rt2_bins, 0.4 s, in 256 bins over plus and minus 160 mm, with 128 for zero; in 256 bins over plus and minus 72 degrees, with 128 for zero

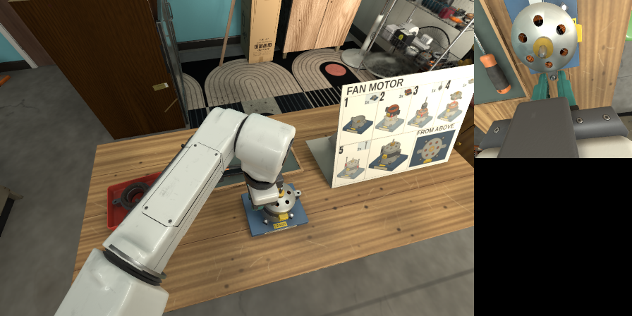R 697 95 102, 0 0 -100, -100 -2 0, 18. Base. Head -12 56. Camera 512 181 577, 55 -11 -83, -20 -98 0

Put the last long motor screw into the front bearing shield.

0 128 128 142 128 128 128 199 128 128 128 128 128
